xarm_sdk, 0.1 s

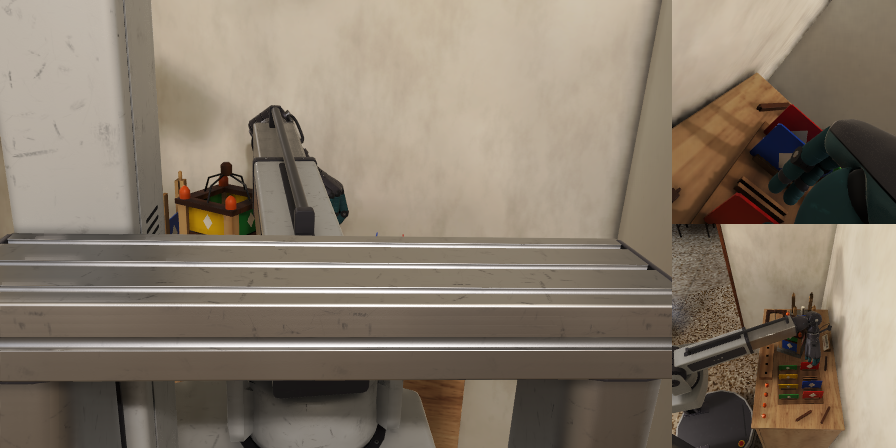R 714 -37 1063, -1 0 -100, -19 -98 0, 24, tips 15 28 122, 24 67 123, 6 67 123, -8 32 78, -18 32 71. Base. Camera -529 18 1492, 94 -6 -33, -5 -100 3
arm.set_servo_cartesian([714.2, -37.3, 1063.4, 179.7, 0.5, -10.9])
arm.set_gripper_position(218)
arm.move_thumb(15.2, 28.0, 121.7)
arm.move_index(23.8, 66.8, 122.9)
arm.move_middle(5.9, 66.9, 122.9)
arm.move_ring(-8.3, 31.7, 78.1)
arm.move_little(-18.3, 32.1, 70.5)
base.move(0.0, 0.0, 0.0)

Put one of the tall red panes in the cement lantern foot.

arm.set_servo_cartesian([713.7, -36.5, 1048.0, 179.7, 0.5, -10.9])
arm.set_gripper_position(137)
arm.move_thumb(15.2, 31.4, 121.7)
arm.move_index(23.7, 61.9, 122.9)
arm.move_middle(5.9, 61.6, 122.9)
arm.move_ring(-8.3, 31.6, 77.8)
arm.move_little(-18.1, 32.3, 71.0)
base.move(0.0, -0.1, 0.0)
